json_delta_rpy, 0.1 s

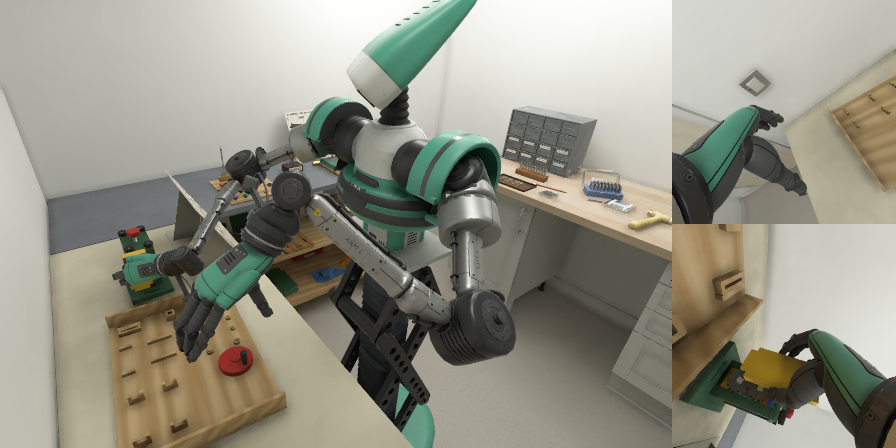R 567 -373 992, 1 -91 -42, 100 1 0, 51, tips 16 14 124, 24 80 125, 6 80 125, -10 42 56, -22 42 51. L 495 226 1235, 0 0 -100, -100 0 0, 96, tips 15 12 123, 21 -106 124, 4 -106 125, -13 -107 122, -28 -104 102. Base. Camera 601 651 1631, -49 -72 -48, -83 56 2

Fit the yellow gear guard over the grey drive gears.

{"right": {"position": {"x": -5.5, "y": -9.5, "z": -6.6}, "rotation": {"roll": -1.0, "pitch": 0.0, "yaw": 0.2}, "grip": 0.38}}
